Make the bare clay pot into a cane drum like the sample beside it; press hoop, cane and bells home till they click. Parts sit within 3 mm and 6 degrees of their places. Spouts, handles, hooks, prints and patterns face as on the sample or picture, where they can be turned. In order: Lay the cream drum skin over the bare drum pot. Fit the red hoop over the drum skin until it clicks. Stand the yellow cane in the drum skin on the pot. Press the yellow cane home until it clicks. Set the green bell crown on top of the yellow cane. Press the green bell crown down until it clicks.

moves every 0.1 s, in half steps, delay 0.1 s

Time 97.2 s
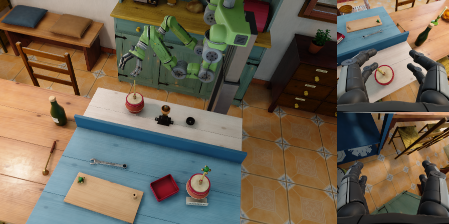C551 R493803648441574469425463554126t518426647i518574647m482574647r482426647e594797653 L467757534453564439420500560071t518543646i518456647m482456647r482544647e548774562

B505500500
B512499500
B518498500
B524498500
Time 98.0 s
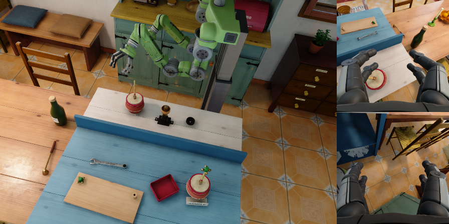C551 R475803651441574469425462554126t518426647i518574647m482574647r482426647e576797657 L450757537453564439420500560071t518543646i518456647m482456647r482544647e530774566

B548496500
B552496501
B555495501
B557495500
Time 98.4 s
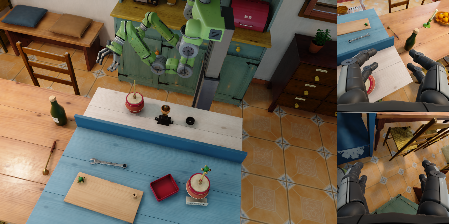C551 R457803655441574469425462554126t518426647i518574647m482574647r482426647e560797660 L431757540453564439420500560071t518543646i518456647m482456647r482544647e514774568

B559495500
B561495501
B562495501
B562495500
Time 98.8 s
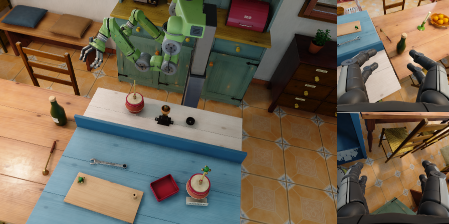C551 R431803660441574469424463554126t518426647i518574647m482574647r482426647e536797665 L406757545454564438420500560071t518543646i518456647m482456647r482544647e490774573

B561495500
B560495501
B558495501
B556495500
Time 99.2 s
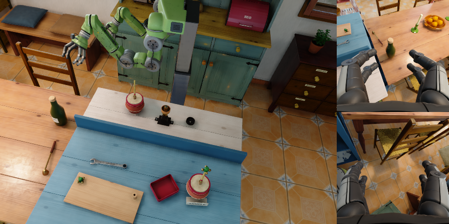C551 R403803665441574469424463554126t518426647i518574647m482574647r482426647e504797671 L377757550454564438420500560071t518543646i518456647m482456647r482544647e458774579

B553495500
B550496501
B546496501
B541497500
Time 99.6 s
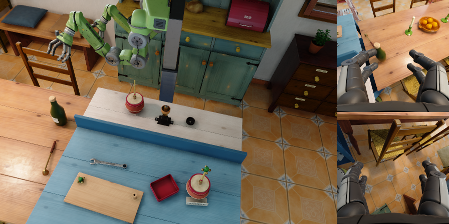C551 R384803669441574469424463553126t518426647i518574647m482574647r482426647e487797674 L359757554454564438420500560071t518543646i518456647m482456647r482544647e442774582

B536497500
B532497500
B526497500
B520498500
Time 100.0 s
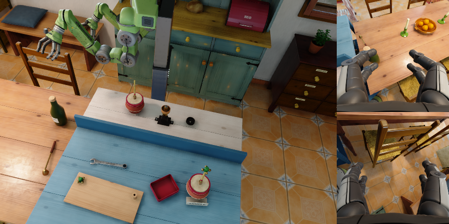C551 R369803671441575469424463553126t518426647i518574647m482574647r482426647e472797677 L344757557454564438420500560071t518543646i518456647m482456647r482544647e426774585

B514499500
B509500500
hold
hold
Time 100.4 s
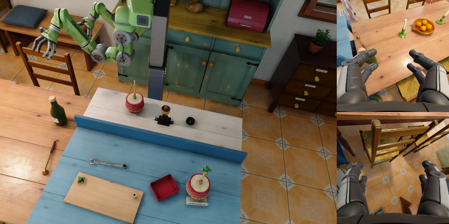C551 R363803673441575469424463553126t518426647i518574647m482574647r482426647e465797678 L338757558454564438420500560071t518543646i518456647m482456647r482544647e419774587

hold
hold
hold
hold
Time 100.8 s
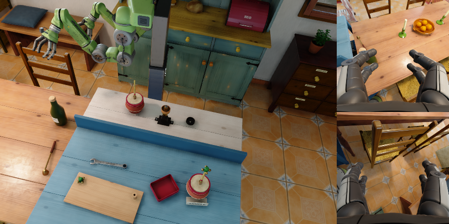C551 R364803672441574469424462553126t518426647i518574647m482574647r482426647e465797678 L339757558454564438420500560071t518543646i518456647m482456647r482544647e419774587

hold
hold
hold
L512502481500496500500
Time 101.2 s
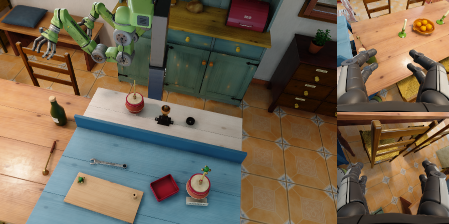C551 R364803672441574469424463553126t518426647i518574647m482574647r482426647e465797678 L339757558454564438420500560071t518543646i518456647m482456647r482544647e419774587

L520508459500490500500
L532516434502482499500
L540522414502478499500
L547522403502476499500
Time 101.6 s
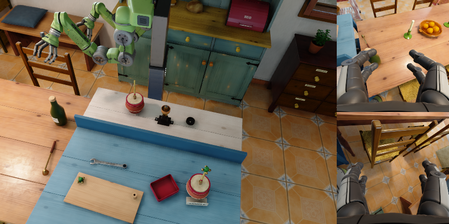C551 R364803672441574469424463553126t518426647i518574647m482574647r482426647e465797678 L345760545461564434414499550071t518543646i518456647m482456647r482544647e422776582

L548524401502474499500
L548524401500474500500
L548524401500474500500
L548524401501474497500
